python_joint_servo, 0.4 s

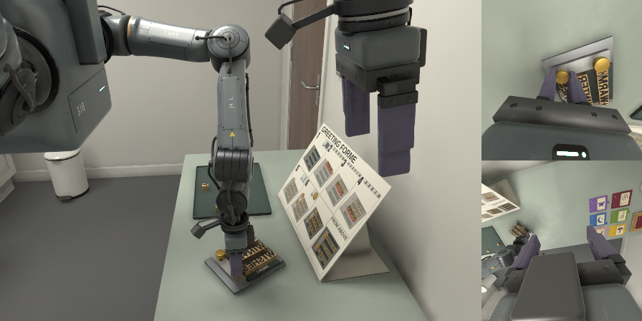R joints -26 141 33 97 -70 37 134, 512 -358 532, 15 -1 -99, -1 -100 1, 94. L joints 87 -9 -137 89 -44 -2 -168, 360 -27 52, 0 0 -100, -5 100 0, 24. Torso joints 699. Base. Camera 348 -714 697, 4 89 -45, 100 -6 -2
right.servo_j([-0.456, 2.467, 0.573, 1.701, -1.221, 0.650, 2.347])
right.gripper.move(0.094)
left.servo_j([1.525, -0.161, -2.384, 1.558, -0.763, -0.035, -2.938])
left.gripper.move(0.024)
torso.move(0.699)
base.move(0.000, 0.000, 0.000)

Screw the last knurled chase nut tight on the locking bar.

left.servo_j([1.525, -0.162, -2.384, 1.558, -0.763, -0.034, -2.944])
left.gripper.move(0.039)
